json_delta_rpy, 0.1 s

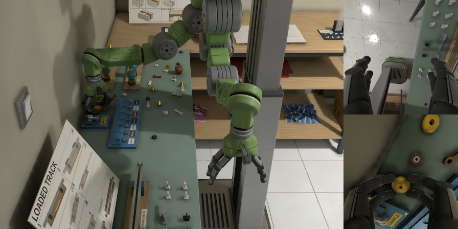R 568 -100 2, 0 0 -100, -84 -55 0, 18, tips 19 -17 130, 18 17 130, -18 18 130, -18 -17 130. L 53 565 209, 0 0 -100, 100 7 0, 126, tips 18 74 147, 18 -74 147, -18 -74 147, -18 74 147. Base. Camera 230 1458 1016, 1 -83 -56, -100 0 -1

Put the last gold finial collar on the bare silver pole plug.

{"right": {"position": {"x": -2.8, "y": -7.3, "z": 14.1}, "grip": 0.03}, "left": {"position": {"x": 0.3, "y": 0.1, "z": -0.1}}}
